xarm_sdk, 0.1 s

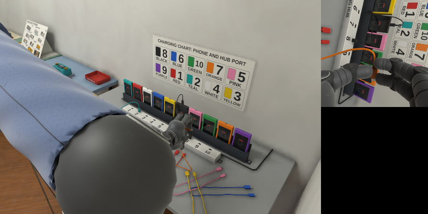R 655 -460 1050, 86 31 -40, 35 21 91, 3, tips 0 -15 158, 15 8 161, -15 13 160. Base. Camera 39 -950 1661, 58 61 -54, 73 -69 1
arm.set_servo_cartesian([655.2, -459.5, 1049.7, 113.9, 4.1, 111.8])
arm.set_gripper_position(16)
arm.move_thumb(0.0, -14.8, 158.4)
arm.move_index(15.2, 8.1, 161.1)
arm.move_middle(-15.2, 12.9, 160.2)
base.move(0.0, 0.0, 0.0)

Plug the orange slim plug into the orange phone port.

arm.set_servo_cartesian([678.8, -488.7, 1055.5, 106.5, -16.0, 101.4])
arm.set_gripper_position(0)
arm.move_thumb(0.0, -4.1, 152.1)
arm.move_index(15.2, -1.0, 154.7)
arm.move_middle(-15.2, 2.9, 155.1)
